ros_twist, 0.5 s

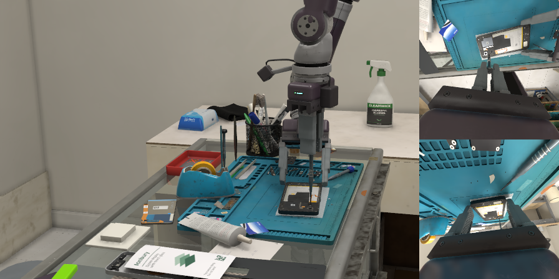R 402 75 27, -8 59 -80, -99 -14 0, 74. L 364 190 131, 0 0 -100, -28 -96 0, 14. Base. Camera 121 1414 486, 33 -91 -26, -94 -33 -3

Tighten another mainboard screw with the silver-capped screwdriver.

right_twist: {linear: {x: 0.000, y: 0.000, z: 0.000}, angular: {x: 0.00, y: 0.00, z: 0.00}}
right_gripper: {position: 0.068}
left_twist: {linear: {x: 0.000, y: 0.001, z: 0.000}, angular: {x: 0.00, y: 0.01, z: -1.99}}
left_gripper: {position: 0.000}
cmd_vel: {linear: {x: 0.000, y: 0.000}, angular: {z: 0.000}}
